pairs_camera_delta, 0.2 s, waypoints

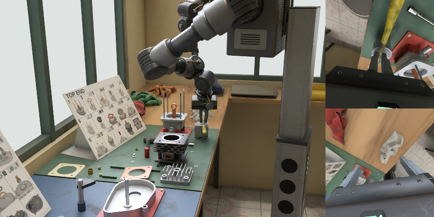R 128 -230 2019, 1 96 28, 83 -17 53, 110. L 185 51 1728, 3 81 59, -100 -1 6, 11. Base. Camera 1435, -1 -96 -28

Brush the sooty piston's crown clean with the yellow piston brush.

R: position x=-2 y=+0 z=-2 rotation rx=+0.1 ry=+0.0 rz=-0.1 | L: position x=-26 y=+10 z=-25 rotation rx=+0.1 ry=-0.1 rz=+0.0 grip=-11
